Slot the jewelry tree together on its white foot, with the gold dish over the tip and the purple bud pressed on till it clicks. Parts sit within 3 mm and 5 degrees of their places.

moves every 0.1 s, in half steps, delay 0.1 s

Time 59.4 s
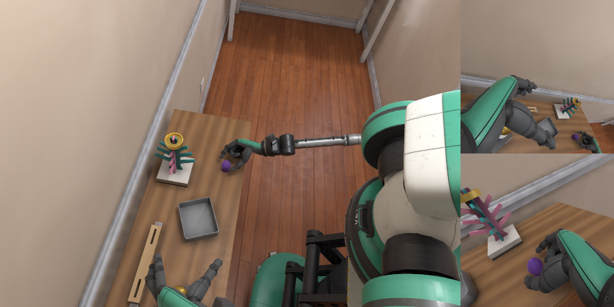C553 R519744426433558452442500581032t515514624i515578625m506544574r490540566l478539560e647695424 L494658306512545589599488493096t515512623i521394624m504394625r487393622l472396602e565695231

Rt500501500i500499500l501500500
hold
Rt500501500i500499500
Rt500504500i500495500
Rt500505500
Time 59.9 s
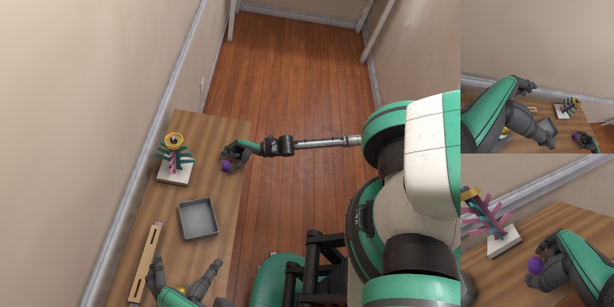C553 R519745426433558453442500581027t515517624i515575625m506544574r490540566l479539560e647695424 L494658306512545589599488493096t515512623i521394624m504394625r487393622l472396602e565695231

Rt500504500i500496500
Rt500504500i500496500
Rt500504500i500496500
Rt499504500i499496500
Rt499504500i499496500
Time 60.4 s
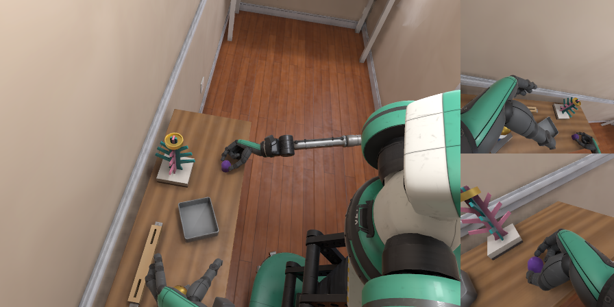C553 R519745426433558453442500581018t516523624i516569625m506544574r490540566l479539560e647695424 L494658306512545589599488493096t515512623i521394624m504394625r487393622l472396602e565695231

Rt500504500i500495500
Rt500502499i500497499
Rt501507498i502492498m500500498r500500498l500501498
Rt501513497i502488496m500500497r500500497l500500497
Rt501514497i502487496m500500497l501500497
Rt501514496i502487496m500500497r500500497l501500497
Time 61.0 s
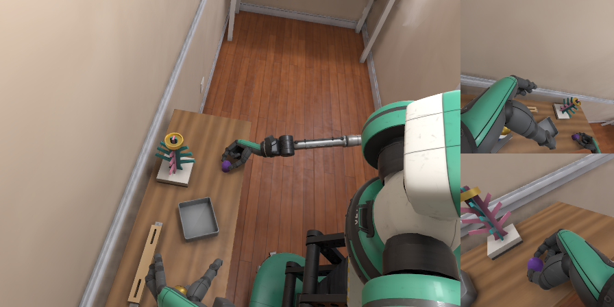C553 R519745426434558453442500581013t515526624i516565625m507544571r490540563l479539557e647695424 L494658306512545589599488493096t515512623i521394624m504394625r487393622l472396602e565695231

Rt501514496i502487496m500500497r500500497
Rt501515496i502486496m500500497l500500498
Rm500500497r500500497l500500498
R500498500m500500497l500500498
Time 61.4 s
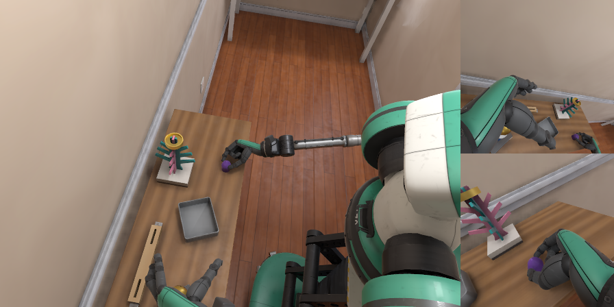C553 R519745426434558453442500581013t515527624i516565625m507544568r490540560l479539554e647695424 L494658306512545589599488493096t515512623i521394624m504394625r487393622l472396602e565695231

R500486500m500500497r500501497l500501498
R498472500m500500497
R496458498
R492446497m500501498r499501499l500501499
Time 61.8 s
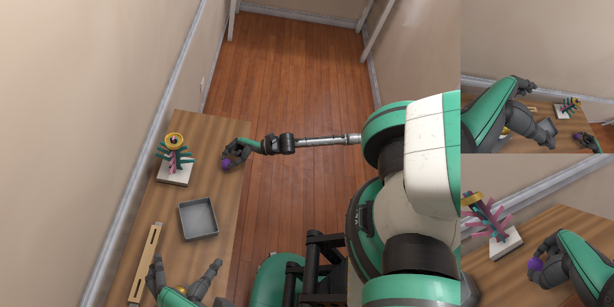C553 R519741426433558453442500581013t515527624i516565625m507544564r490541557l479540552e648694425 L494658306512545589599488493096t515512623i521394624m504394625r487393622l472396602e565695231

R481436493
R471428490e480482530
R461420487500498500500r500501499l500501499e467484535
R453414484e456490532
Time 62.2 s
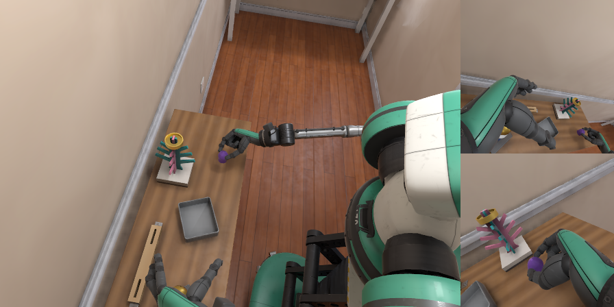C553 R514726424433558453442500581013t515527624i516565625m507545562r490542557l478541551e646691429 L494658306512545589599488493096t515512623i521394624m504394625r487393622l472396602e565695231

R446414482e446494526
R443414485e438496525
R441418487e430496522
R437422489e423498518
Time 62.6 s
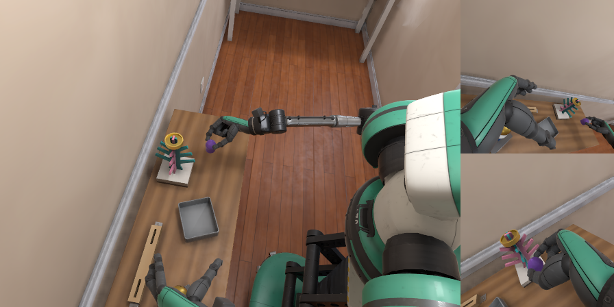C553 R502708421434558452441500581013t515527624i516565625m507545562r490542556l478542551e634690435 L494658306512545589599488493096t515512623i521394624m504394625r487393622l472396602e565695231

R431426492
R427436494
R427446496t502515497r500501500
R432460500
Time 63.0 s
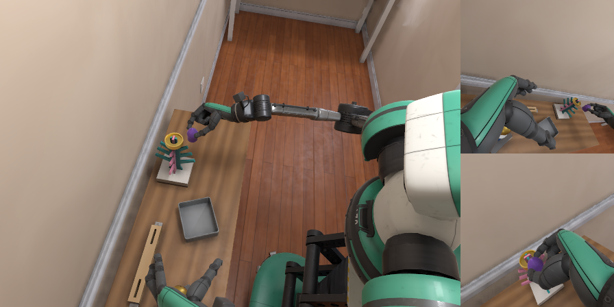C553 R487693419434558452441500581013t515527624i516565625m507545562r490542556l478542551e616690438 L494658306512545589599488493096t515512623i521394624m504394625r487393622l472396602e565695231

R442478501
R452496500
R472514500
R490522501
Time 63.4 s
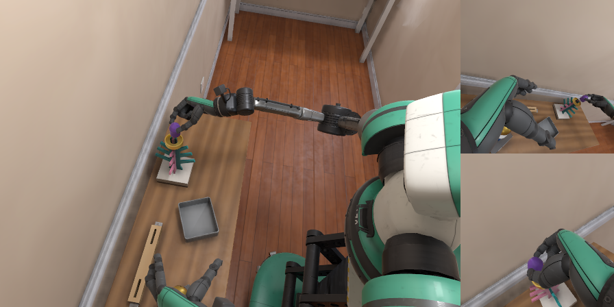C553 R475690419434558452441500581013t515527624i516565625m507545562r490543556l478542551e602690435 L493658306512545589599488493096t515512623i521394624m504394625r487393622l472396602e565695231

R498514502
hold
hold
hold
R500502500
